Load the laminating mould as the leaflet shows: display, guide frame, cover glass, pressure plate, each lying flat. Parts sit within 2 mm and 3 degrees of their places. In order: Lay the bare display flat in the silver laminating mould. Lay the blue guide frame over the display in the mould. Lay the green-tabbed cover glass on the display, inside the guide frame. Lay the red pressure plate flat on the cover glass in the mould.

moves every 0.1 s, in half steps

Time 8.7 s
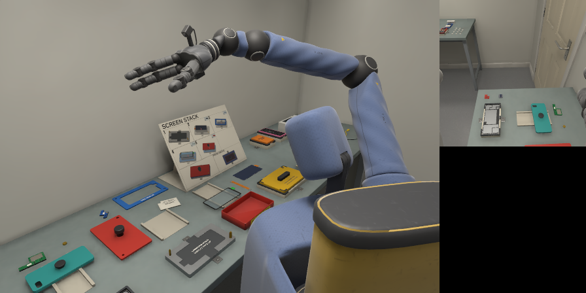C523 R458529425433531433430506572152t500408677i515590678m485590678e621536511

R498500496
R498496498
R498482498e502486502
R498466496e502468502
R498454496e502460502
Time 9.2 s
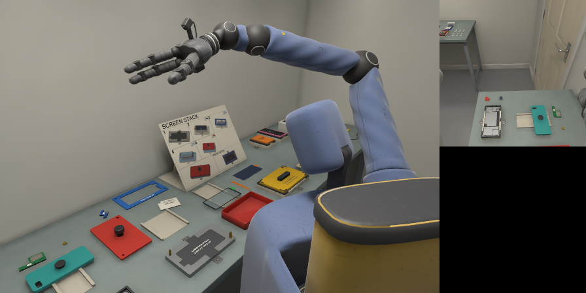C523 R458524425433531433430506572152t500408677i515590678m485590678e621532510

R496450496e500460502
R498452498e500460502
R498456498e502462502
R498458498e502462502
R496460496e502464504
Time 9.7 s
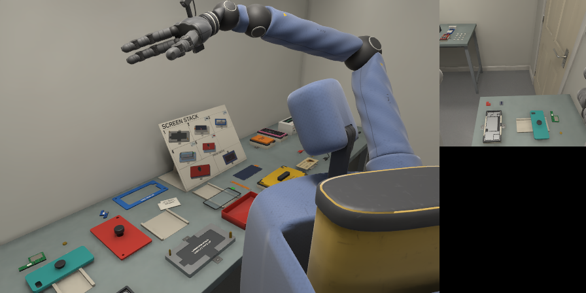C523 R458511425433531433430506572152t500408677i515590678m485590678e621520510

R496460496e502464504
R498462496e502464504
R498472498e504466506
R498486498e504482506
hold
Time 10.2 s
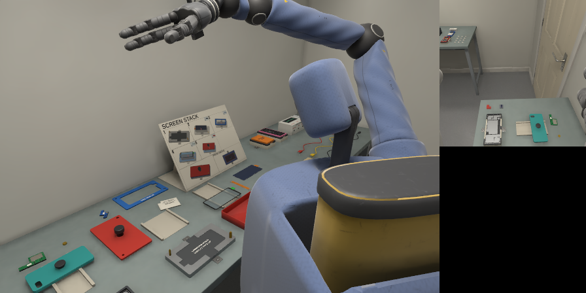C523 R458505425433531433430506572152t500408677i515590678m485590678e621511511

hold
hold
hold
hold
B494502506
B482505518
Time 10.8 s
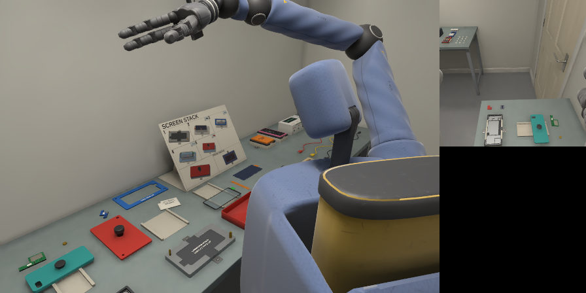C523 R457504423434531431429506571152t500408677i515590678m485590678e620511510

B469508532
B459511543
B450513552
B444514557
B441514560
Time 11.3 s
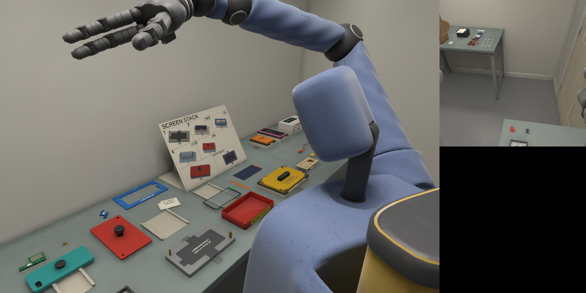C523 R450504374448531421417506556152t500408677i515590678m485590678e596510493

B444513558
B448513553
B456512545
B467509534
B479506522
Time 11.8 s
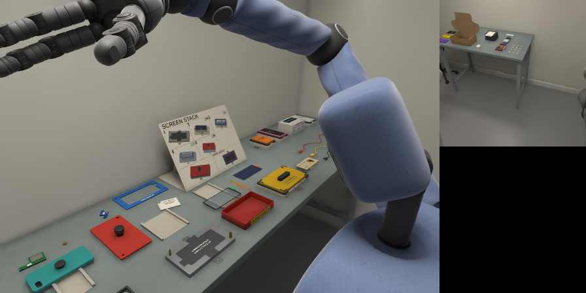C523 R452504330462532413409506542152t500408677i515590678m485590678e575511470

B492502508
hold
hold
hold
hold
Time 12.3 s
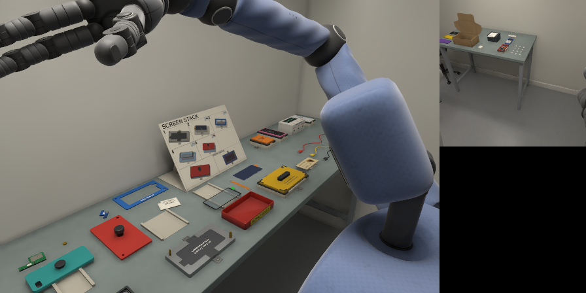C523 R453504329463531413409506541152t500408677i515590678m485590678e573511468

hold
hold
hold
hold
hold
